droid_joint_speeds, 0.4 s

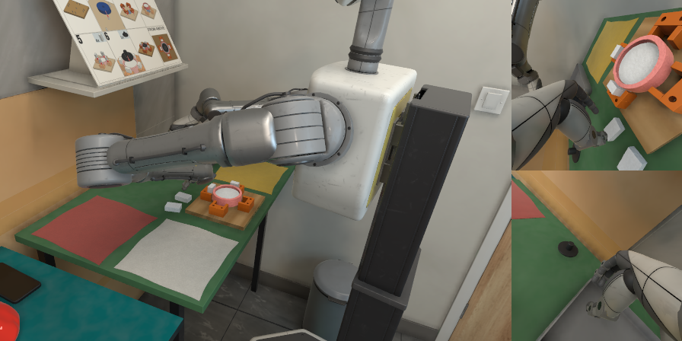R joints 46 48 -54 89 51 -51 25, 744 -248 88, 0 1 -100, 91 41 0, 40, tips 14 23 134, 26 79 135, 6 79 135, -11 43 72. L joints 66 32 -97 110 16 -46 34, 559 -78 70, 42 7 -90, -16 99 0, 24, tips 14 -23 134, 16 -79 135, 6 -46 80, -11 -43 71. Torso joints 761. Base. Camera -118 771 696, 40 -79 -46, -86 -50 10

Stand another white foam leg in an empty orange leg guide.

[0.00, 0.00, 0.00, 0.01, 0.00, -0.01, 0.00, 0.61, 0.000, 0.000, 0.000, 0.000, 0.000, 0.000, 0.000, 0.000, 0.000, 0.000, 0.000, 0.000, -0.15, -0.06, -0.04, -0.13, -0.29, -0.02, 0.02, 0.77, 0.000, 0.000, 0.000, 0.000, 0.000, 0.000, 0.000, 0.000, 0.000, 0.000, 0.000, 0.000, -0.003, 0.000, 0.000, 0.000]
